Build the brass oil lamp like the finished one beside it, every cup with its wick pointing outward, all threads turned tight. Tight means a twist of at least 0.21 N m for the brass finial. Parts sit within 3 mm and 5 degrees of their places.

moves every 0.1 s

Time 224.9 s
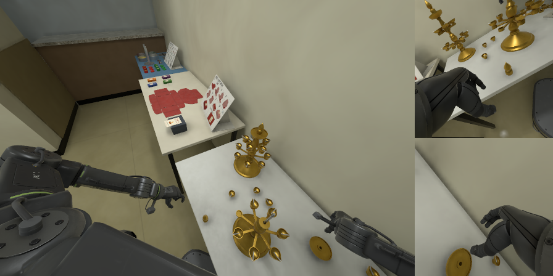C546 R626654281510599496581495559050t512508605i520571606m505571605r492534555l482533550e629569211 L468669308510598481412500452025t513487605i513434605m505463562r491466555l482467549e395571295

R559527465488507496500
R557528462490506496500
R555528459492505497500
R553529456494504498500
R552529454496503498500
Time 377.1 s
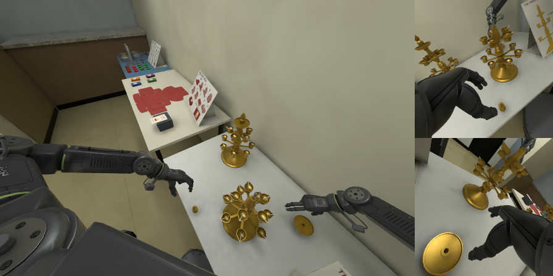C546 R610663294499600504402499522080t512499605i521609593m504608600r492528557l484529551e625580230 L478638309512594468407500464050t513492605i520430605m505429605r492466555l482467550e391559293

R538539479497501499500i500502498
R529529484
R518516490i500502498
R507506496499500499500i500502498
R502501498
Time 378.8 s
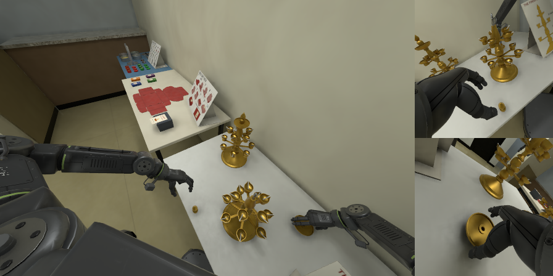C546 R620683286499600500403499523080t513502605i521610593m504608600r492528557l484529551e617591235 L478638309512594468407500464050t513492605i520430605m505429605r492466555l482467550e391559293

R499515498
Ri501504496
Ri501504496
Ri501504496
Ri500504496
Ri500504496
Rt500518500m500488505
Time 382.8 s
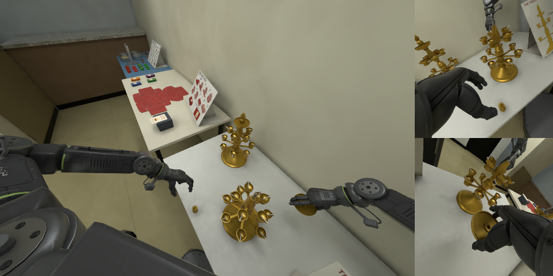C546 R604644296501600502403500525079t513516606i521614589m501601603r492528557l484529551e628571225 L478638309512594468407500464050t513492605i520430605m505429605r492466555l482467550e391559293

R455441512
R452443510
R450445509500500502500e501486511
R448447508500499503500e500487514
R447449507e499487518
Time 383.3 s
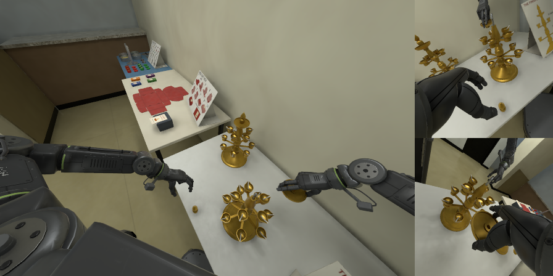C546 R585622301499600501403498526079t513516606i521614589m501601603r492528557l484529551e629565227 L478638309512594468407500464050t513492605i520430605m505429605r492466555l482467550e391559293

R445451507499498503500
R443453506
R440456506499498503500
R440461505
R443471503500499503500
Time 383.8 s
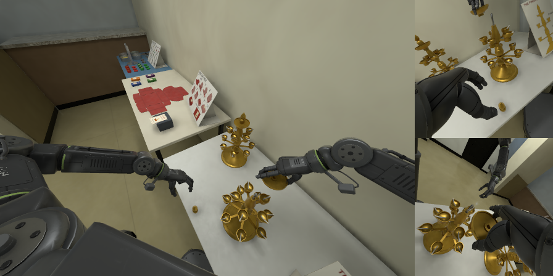C546 R561605304496600500403496524079t513516606i521614589m501601603r492528557l484529551e627561238 L478638309512594468407500464050t513492605i520430605m505429605r492466555l482467550e391559293

R450481502500499503500
R465490501e491497523
hold
hold
hold
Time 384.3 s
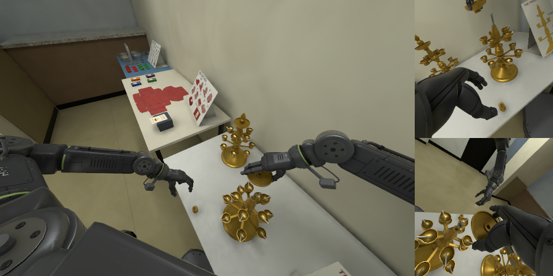C546 R550602304494600500403495523079t513516606i521614589m501601603r492528557l484529551e625560246 L478638309512594468407500464050t513492605i520430605m505429605r492466555l482467550e391559292

hold
hold
R498500489
R496501480
R494503472499500501500
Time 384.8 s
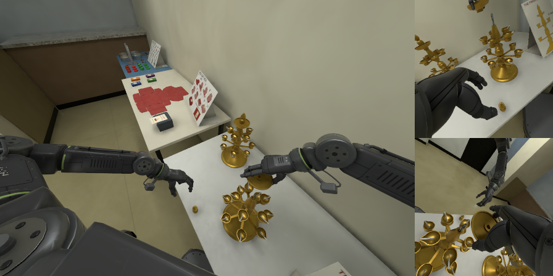C546 R550603301494600500403494523079t513516606i521614589m501601603r492528557l484529551e625560244 L478638309512594468407500464050t513492605i520430605m505429605r492466555l482467550e391559292

R494505470
R495506475
R496507481
R497507489
R498506494
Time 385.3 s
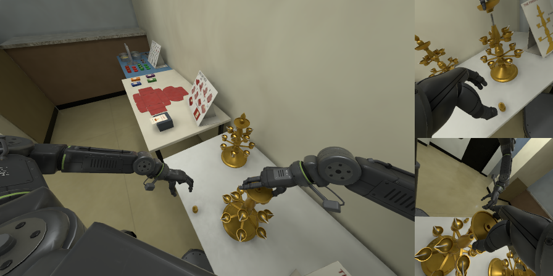C546 R548606293493600499403494523079t513516606i521614589m501601603r492528557l484529551e627561240 L478638309512594468407500464050t513492605i520430605m505429605r492466555l482467550e391559293

R499505497
R500504498
R500504499
R500503499
R500502499
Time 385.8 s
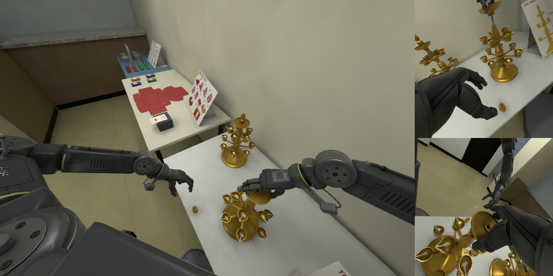C546 R548608293493600499403494523079t513516606i521614589m501601603r492528557l484529551e627563239 L478638309512594468407500464050t513492605i520430605m505429605r492466555l482467550e391559293

hold
hold
hold
R500508498
R500517498
R500523498
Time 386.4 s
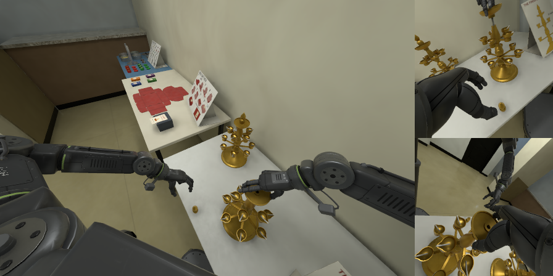C546 R548611293493600499403494523079t513516606i521614589m501601603r492528557l484529551e627564239 L478638309512594468407500464050t513492605i520430605m505429605r492466555l482467550e391559293

R500523499
R500515499
hold
R499501498
hold
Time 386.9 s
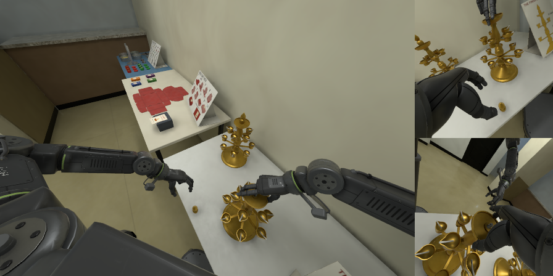C546 R548617293493600499403494523079t512516606i521614589m501601603r492528557l484529551e626566239 L478638309512594468407500464050t513492605i520430605m505429605r492466555l482467550e391559293

hold
hold
Rt496491497m500508497
Rt496486498m500510496
Rt498480498m500512494
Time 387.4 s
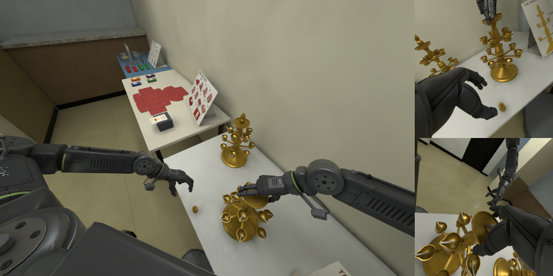C546 R548617293493600499403494523080t509507604i521614589m501609601r492528557l484529551e626567239 L478638309512594468407500464050t513492605i520430605m505429605r492466555l482467550e391559293

R500501499t502487499m501506497
Rt503494499m501499500
Rt503500500m502496502
Rm501496502
Rt501502500m501498501
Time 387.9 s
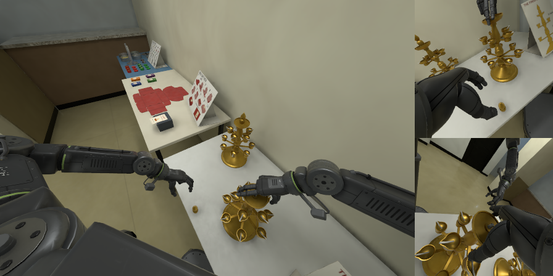C546 R548618293493600499403494523080t512499604i521614589m503609600r492528557l484529551e626567239 L478638309512594468407500464050t513492605i520430605m505429605r492466555l482467550e391559293

Rt500502500
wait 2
R501493499t500501500
R501487499
R503477498
R508470495500500499500e505483494
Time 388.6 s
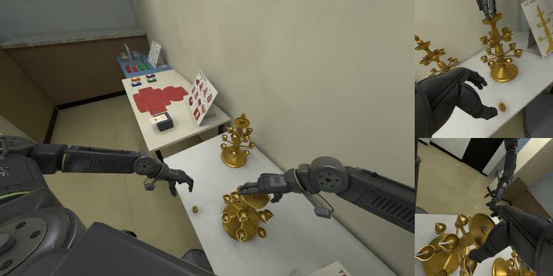C546 R548613293493600499403494523080t512501604i521614589m503608600r492528557l484529551e627565239 L478638309512594468407500464050t513492605i520430605m505429605r492466555l482467550e391559293

R520466490
R531467486
R536471486
R535476488
R524484492
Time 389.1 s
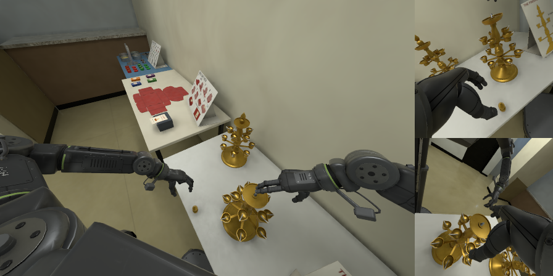C546 R560601289494600499403494523080t512501604i521614589m503608600r492528557l484529551e630558229 L478638309512594468407500464050t513492605i520430605m505429605r492466555l482467550e391559293

R513492496
hold
hold
R500499499
hold
R500497498 L500497499e501496502
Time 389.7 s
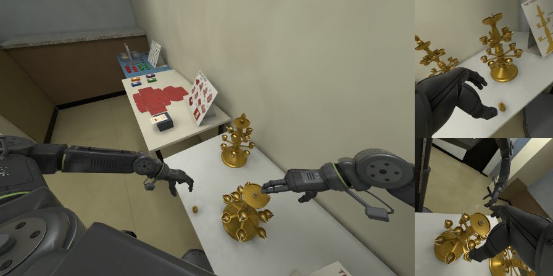C546 R562600288494600499403494523080t512501604i521614589m503608600r492528557l484529551e630557226 L478638309512594468407500464050t513492605i520430605m505429605r492466555l482467550e391559293

R500492499e500492500 L500492499e502490503
R500483499e500483501 L500483499e502481503
R500474499e500476501 L500474499e500475501
R500468499e500473501 L500468499e499473498
R500468499e500472501 L500467499e499472498
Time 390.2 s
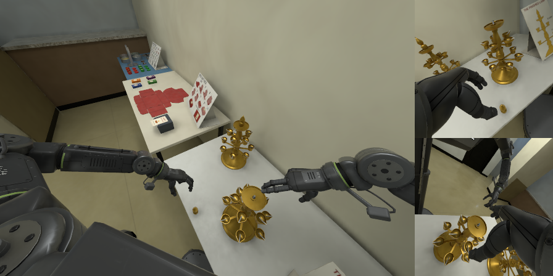C546 R562599288494600499403494523080t512501604i521614589m503608600r492528557l484529551e630557226 L478637309512594468407500464050t513492605i520430605m505429605r492466555l482467550e391558293

R500468499e500470501 L500468498e500471499
R500469499e500470501 L500469499e501470501
R500470499e500470500 L500470499e501470501
R500472499e500471500 L500472499e501471502
R500478499e500473500 L500478499e503474504
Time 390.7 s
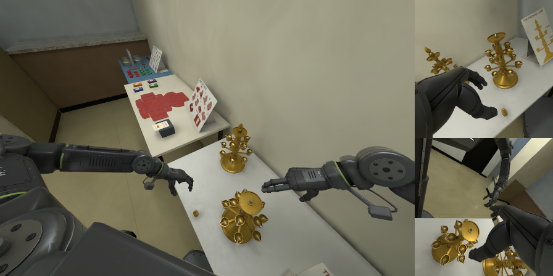C546 R562599288494600499403494523080t512501604i521614589m503608600r492528557l484529551e631557226 L478636309512594468407500464050t513492605i520430605m505429605r492466555l482467550e391558293

L500486499
hold
R499498499
hold
hold
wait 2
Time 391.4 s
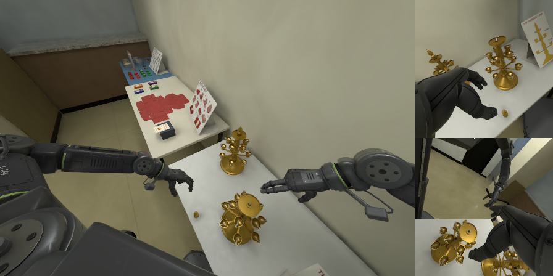C546 R562600288494600499403495523080t512501604i521614589m503608600r492528557l484529551e630557226 L478638309512594468407500464050t513492605i520430605m505429605r492466555l482467550e391559293

B500505498
B501513494
B501522488
R496499500500500500500 B502531484
B502539480
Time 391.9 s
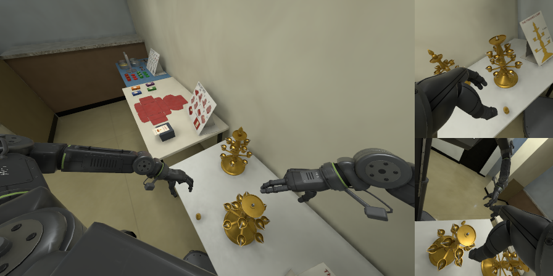C546 R561600289494600499403494523080t512501604i521614589m503608600r492528557l484529551e629557227 L477638310512594468407500464050t513492605i520430605m505429605r492466555l482467550e390559294

R496499500 B503546477
B504553474
B504558471
R499499500 B504561468
B505564467
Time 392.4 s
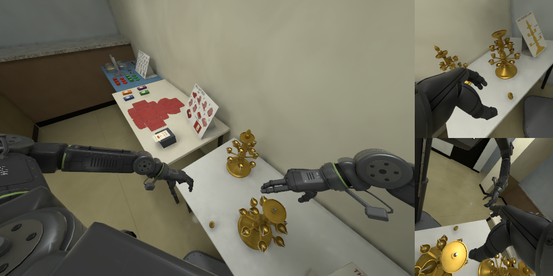C546 R562600288494600499403494523080t512501604i521614589m503608600r492528557l484529551e630557226 L478638309512594468407500464050t513492605i520430605m505429605r492466555l482467550e391559293

B505566467
B505565468
B505563468
B504560469
B504556471
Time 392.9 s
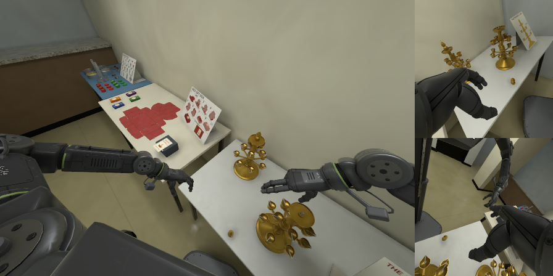C546 R562600288494600499403494523080t512501604i521614589m503608600r492528557l484529551e631557225 L478638309513594468407500464050t513492605i520430605m505429605r492466555l482467550e392559293

B503551475
B503544478
B502536482
B502528486
B501519490
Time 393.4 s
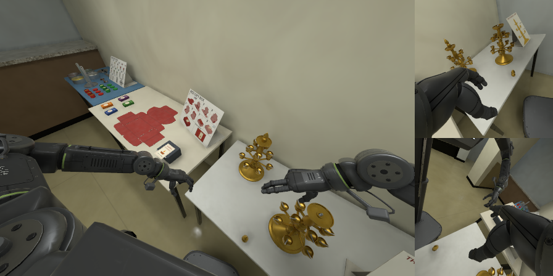C546 R562600288494600499403494523080t512501604i521614589m503608600r492528557l484529551e632557225 L479638309513594468407500464050t513492605i520430605m505429605r492466555l482467550e393559293

B500510495
hold
L502499497
hold
hold
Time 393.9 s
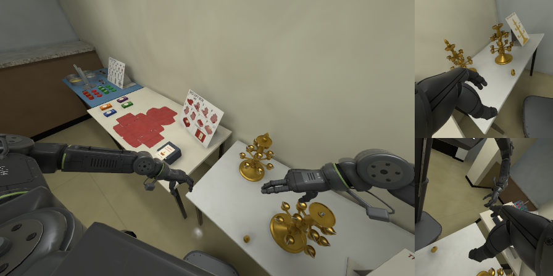C546 R562600288494600499403494523080t512501604i521614589m503608600r492528557l484529551e630557226 L478638309512594468407500464050t513492605i520430605m505429605r492466555l482467550e391559294

hold
Rt500492500i500484511m502481505r500504499l499502500
Rt501491500i499478515m502484505
Rt501492500m502487504l499502500
Rt500495499i499489505m500495500r499501500
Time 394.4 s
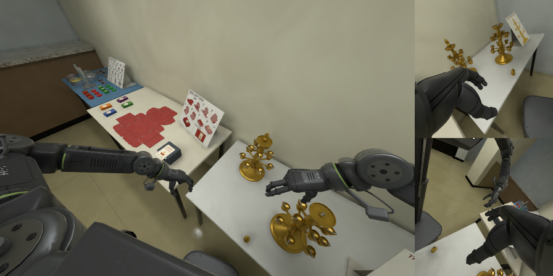C546 R562600288494600499403494523080t513492604i520595602m505592605r492532556l483531551e631557225 L478638309512594468407500464050t513492605i520430605m505429605r492466555l482467550e391559293

Rm500497500r499501500l500501500
Rl500501500
Rt500499500r500501500
Rr500501500l500501499
Rr500501500
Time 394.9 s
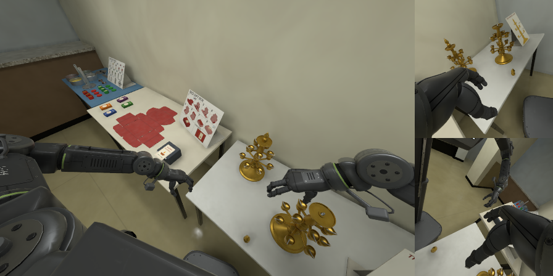C546 R562600288494600499403494523080t513489603i520590604m505590605r492533556l482533550e631557226 L478638309512594468407500464050t513492605i520430605m505429605r492466555l482467550e391559293

Rr500501500
R500503499500501500500t500503501i500492501m500497500
R498516499499505499500t500509501i500487501m500491500
R496532499498510498500t500511501i500485501m500488500
R494548497497515498500t500512500i500487500m500488500
R494558495497518497500t500511500i500494500m500488500
